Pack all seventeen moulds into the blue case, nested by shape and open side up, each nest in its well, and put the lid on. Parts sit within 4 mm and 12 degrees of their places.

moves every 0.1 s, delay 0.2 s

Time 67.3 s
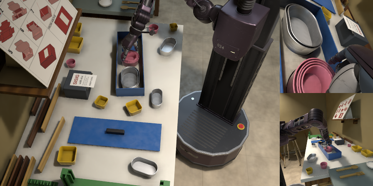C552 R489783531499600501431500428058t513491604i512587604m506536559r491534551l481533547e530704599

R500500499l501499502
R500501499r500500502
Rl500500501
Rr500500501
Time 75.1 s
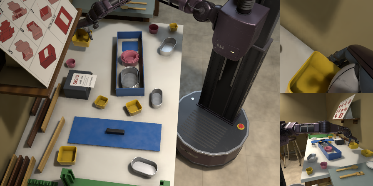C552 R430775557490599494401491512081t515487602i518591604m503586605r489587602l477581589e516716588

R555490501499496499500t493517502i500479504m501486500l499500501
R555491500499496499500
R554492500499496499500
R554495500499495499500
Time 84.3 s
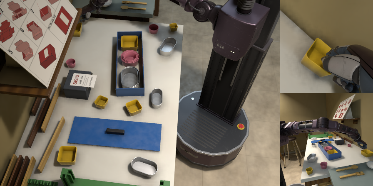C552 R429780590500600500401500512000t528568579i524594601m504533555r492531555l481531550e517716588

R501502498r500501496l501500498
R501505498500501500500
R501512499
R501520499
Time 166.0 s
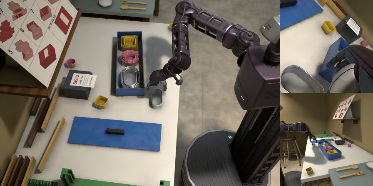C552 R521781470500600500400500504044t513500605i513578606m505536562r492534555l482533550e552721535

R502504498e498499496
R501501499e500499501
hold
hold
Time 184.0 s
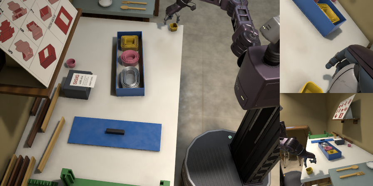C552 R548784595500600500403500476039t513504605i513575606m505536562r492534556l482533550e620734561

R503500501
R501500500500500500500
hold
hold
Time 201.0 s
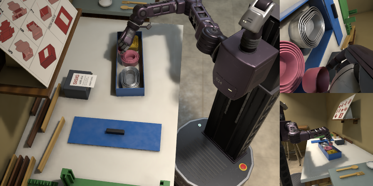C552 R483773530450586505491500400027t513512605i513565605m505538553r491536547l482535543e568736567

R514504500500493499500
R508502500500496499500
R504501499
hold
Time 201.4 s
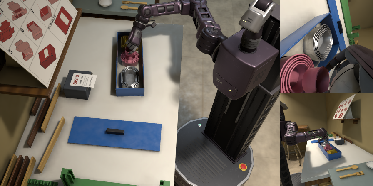C552 R489774531450587499502500400027t513512605i513565605m505538553r491536547l482535543e573738567

R500500499500500500500
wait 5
R499500498
hold
hold
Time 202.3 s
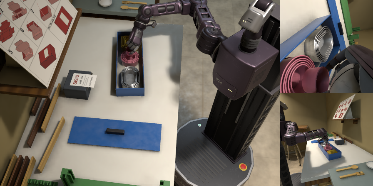C552 R490774531450587499502500400027t513512605i513565605m505538553r491536547l482535543e573738567

hold
R499504498
R499509498
R499514499
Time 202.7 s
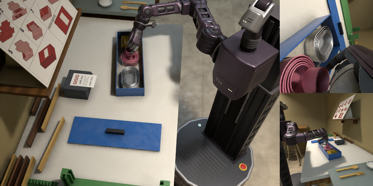C552 R489775531450587499502500400027t513512605i513565605m505538553r491536547l482535543e572738567

R499516499
R498514499
R498511500
R499507500
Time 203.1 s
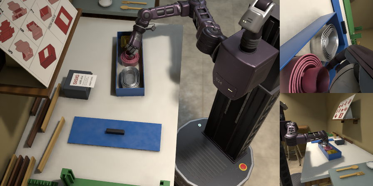C552 R489781531450587499502500400027t513512605i513565605m505538553r491536547l482535543e572740567

R500504499
R500502499
hold
R501500498
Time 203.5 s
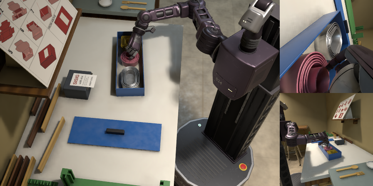C552 R488784531450587499502500400027t513512605i513565605m505538553r491536547l482535543e572740567

R502499497
hold
hold
hold
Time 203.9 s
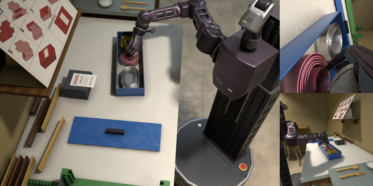C552 R489784531450587499502500400027t513512605i513565605m505538553r491536547l482535543e572740567

Rt501511499i500490499
R500499498t500501500i500499500
R500498498t500498500i500502500
R500497499t500496500i501504500
R500498499t500490500i500510500m500499502r500500501l500500501
Rt500489500i500512500m500499506r500499505l500500503
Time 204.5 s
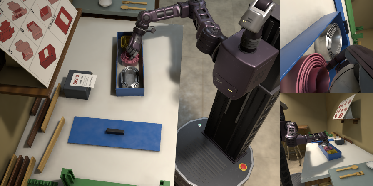C552 R489783530450587499502500400031t513509605i513567606m505538553r491536547l482535543e572740567

Rt500493500i500508500m500498506r500499504l500499503
Rt500498500m500500506l501498505
R500499498t500505500i499496500m500500505r500499505l501498505
R500496495t500511500i499490500
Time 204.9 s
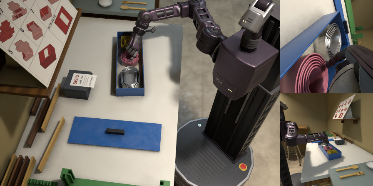C552 R489783531450587499502500400045t513499605i513579606m505536559r492535551l482534546e572740567

R499492490500500499500t500510500i500490500m500500501
R497491477501500497500t500509500i500491500e487495500
R495491464501501495500t500508500i500490500
R493493453500502494500t500508500i500495500
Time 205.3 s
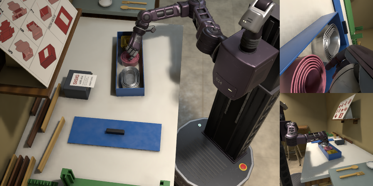C552 R489781528451587499502500400031t513509605i513569606m505536562r492534555l482533550e570739567

R492494447500502493500t500499499i500496499
R492494443500501492500t501506499i501490498m500500499r500500499l500500499
R492495443500502492500t500502499i500495499m500501500r500501500
R492495442499502492500t501510498i501491498m500500499r500500499l500500498
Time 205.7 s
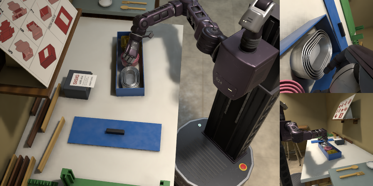C552 R486778508460591501500501400021t513515604i513561605m505536562r492534555l482533550e554732565

R493496443499502493500t500500501i500504501m500500501r500500501l500500501
R493497443499502493500i499505501l500500501
R493499444500502492500t499497501i499506501
R492500444499502492500
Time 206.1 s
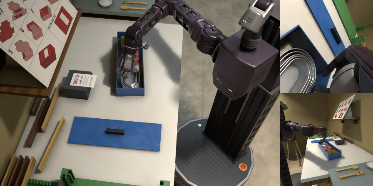C552 R483777484470595501497501400013t513520604i513556605m505536562r492534555l482533550e532726556

R492501444499502493500
R493504444499502493500
R493507444499502493500e465492452
R493509445499502493500e469491450
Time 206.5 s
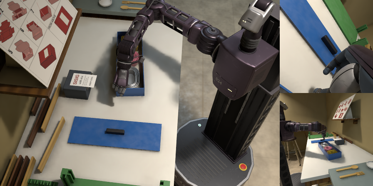C552 R479777460482598501495500400017t512519604i513560605m505537562r492534556l482533550e514722539

R493510447499502493500e473496448
R493510450499502494500
R494511456499502495500
R496511465499501496500
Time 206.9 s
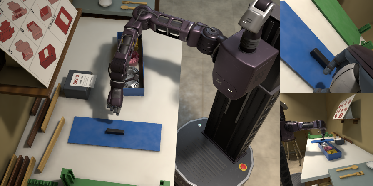C552 R476781437493600501492500400017t512519604i513560605m505537562r492534556l482533550e502720517

R497512475500501497500
R498509485500501498500
R500506491
R501503497
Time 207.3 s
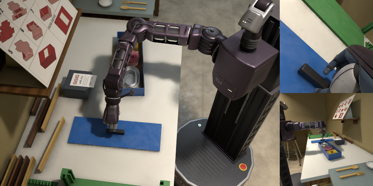C552 R474786424499600501490501400017t512519604i513560605m505537562r492534556l482533550e499723505

R501501499
hold
hold
hold
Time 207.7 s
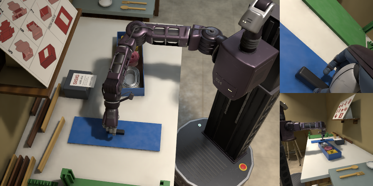C552 R474788422500600501490501401017t512519604i513560605m505537562r492534556l482533550e498724504

hold
R502499501
hold
R502499501
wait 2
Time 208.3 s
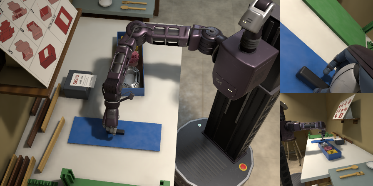C552 R475788422500600501490501401017t512519604i513560605m505537562r492534556l482533550e498724504

hold
R501502500
R501506500
R501508500499500500500
R501509500
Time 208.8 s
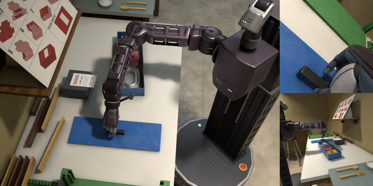C552 R475789423500600501490501401017t512519604i513560605m505537562r492534556l482533550e498725504

R501507501
R502504500
hold
hold
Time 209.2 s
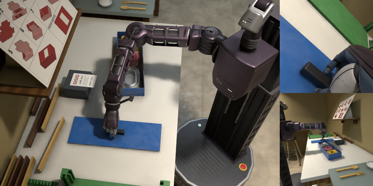C552 R474792423500600500490500401017t512519604i513560605m505537562r492534556l482533550e499726504

hold
R501500500t500505500i500495500
hold
R501500500t500505500i500495500
Rt500504500i500495500
Rt500504500i500495500
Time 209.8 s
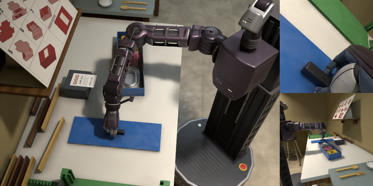C552 R475792423500600500490500401011t513523604i513556605m505537562r492534556l482533550e498726504

Rt500504500i501495500
Rt500504499i501495499
Rt502516495i503484494m500500498r500500498l500500498
Rt503526488i505474487m500500497l501500498
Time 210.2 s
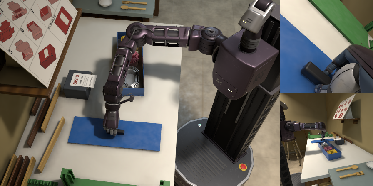C552 R475792423500600500490500401005t513526605i513552605m505537561r492534555l482533549e498726504

R501499500t503529486i505472485r500500497
R501494501500501500500t503530486i505471485m500500497l501500498
R502487503500502500500i506472485r500500498
R503476509500504500500m500500497r500500498l500500498
R503466517500507500500t504530486r500500498l500500498e505480521
R504459523500509500500e508479529
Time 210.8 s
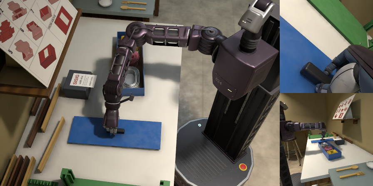C552 R475789424500600500488500401004t512527604i513551605m506537558r492534552l483533547e499724507

R505458527500511500500t506530486m500500497r500500498l500500498e511481533
R506466529500512500500
R506475530500512500500
R506486535500514499500m500501498r500501498l500501499
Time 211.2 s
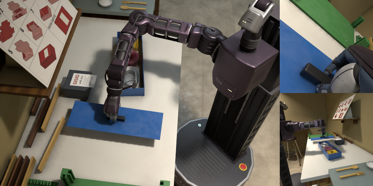C552 R476774434500600499474499404005t512527604i513551605m506537555r492533550l482533545e503716520

R506494542500517499500
R507498546501519500500
R508499547501519500500
R508498546500519500500
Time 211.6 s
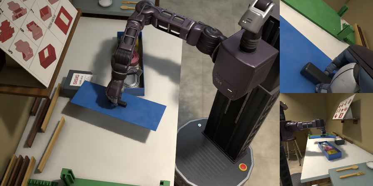C552 R478769450500600499453500412005t512527604i513551605m506538553r492534548l482534544e512718536

R508499546500519500500
R507499547501519500500
R507499547501519500500
R507500547501519500500e537520525
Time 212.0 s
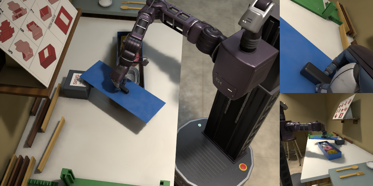C552 R481769470500600499430499429005t513527604i513551605m506538553r492534548l482534544e526724551

R507502546500519499500
R507503546500519499500
R507503547501519500500
R507503546501519500500
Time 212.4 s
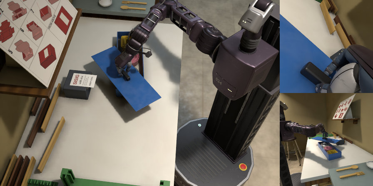C552 R484770491500600499413500452005t513527604i513551605m506538553r492534548l482534544e542732561

R507504545501518500500e536505511
R506503542501517500500e534501510
R505502537500516500500e529496508
R504502530500513500500e521492505
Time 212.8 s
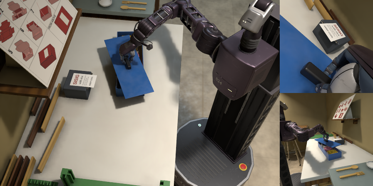C552 R487771511500600499403500477005t513527604i513551605m506538553r492534548l482534544e558735566

R504501524501510500500
R502500516501507500500
R501500509
R501500503500501500500
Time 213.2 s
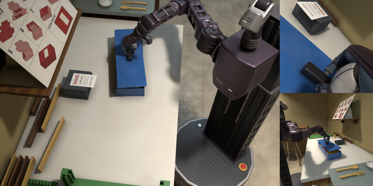C552 R489772524500600499400500495005t513527604i513551605m506538553r492534548l482534544e565733568

hold
hold
hold
hold
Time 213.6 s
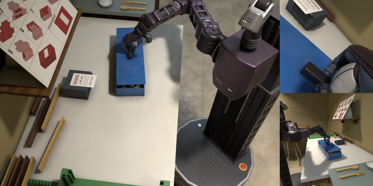C552 R489773525500600499400500497005t513527604i513551605m506538553r492534548l482534544e566733568

hold
R499499497
hold
hold
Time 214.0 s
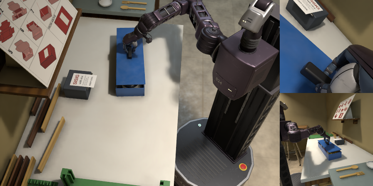C552 R489773525500600499400500497005t513527604i513551605m506538553r492534548l482534544e566733568

hold
R500503499501501499500
R500506498
R500509498501501500500
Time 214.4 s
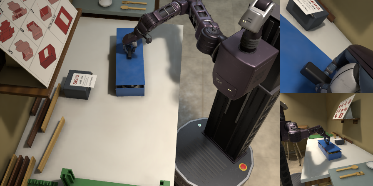C552 R488773525500600499400500497005t513527604i513551605m506538553r492534548l482534544e565733568

R501509498
R501508499500501500500
R500506499
R500504499
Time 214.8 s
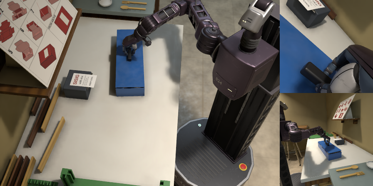C552 R489777525500600500400500498005t513527604i513551605m506538553r492534548l482534544e565733567

R500502499
hold
hold
Rt502516495i502485495
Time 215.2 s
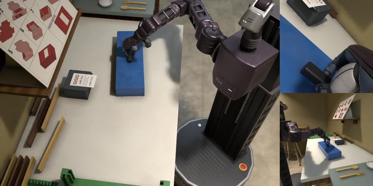C552 R488779525500600500400500499005t513527604i513551605m506538553r492534548l482534544e565733567

R500499499t500499500i500499500
Rt500498500i500502500
R500498499t500496500i500504500
R500496499t500490500i500510500m500500502r500500502l500500501
R500492498t500478499i500522499m500497504r500500503l500499503
R500486498t500471499i500530499m500498506l500499502
